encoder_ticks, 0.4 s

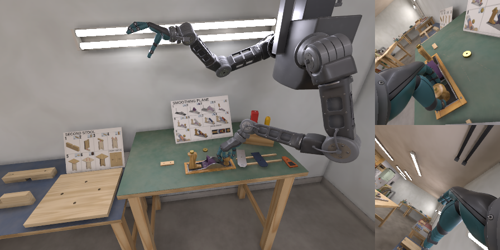R joints 67 -2 -43 78 1 -45 37, 720 127 651, 75 35 -57, 52 24 82, 96, tips 15 -12 123, 21 106 124, 4 106 125, -13 107 122. L joints -21 21 -36 116 -27 -66 60, 326 127 50, -1 -1 -100, -98 -21 1, 46, tips 15 -16 124, 23 -77 125, 6 -77 125, -10 -40 66. Torso joints 600. Base. Camera 436 902 680, 11 -87 -47, -99 -10 -5
2807,2022,1557,2941,2060,1536,2473,96,15,-12,123,21,106,124,4,106,125,-13,107,122,1814,2283,1640,3365,1739,1295,2733,46,15,-16,124,23,-77,125,6,-77,125,-10,-40,66,600,0,0,2048

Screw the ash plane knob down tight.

2807,2022,1557,2941,2060,1536,2473,96,15,-12,123,21,106,124,4,106,125,-13,107,122,1815,2283,1639,3365,1738,1294,2732,38,15,-21,124,23,-74,125,6,-74,125,-10,-40,66,600,0,0,2048
